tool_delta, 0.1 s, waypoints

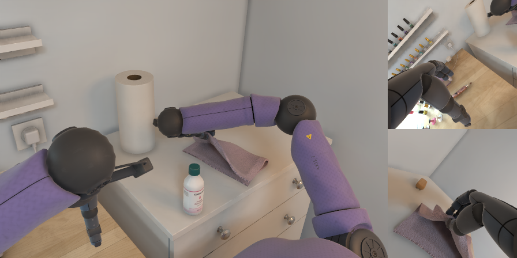R 57 544 867, 29 90 32, 59 -44 68, 2, tips 16 34 104, 26 51 106, 7 51 106. L -162 405 391, 1 100 0, 64 0 -77, 83, tips 17 11 104, 26 -92 107, 7 -92 107. Camera 628, 2 52 85, 100 -4 0

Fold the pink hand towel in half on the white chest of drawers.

R503495498500500501499t501505499i500496499m500499499 L500500500500499500500
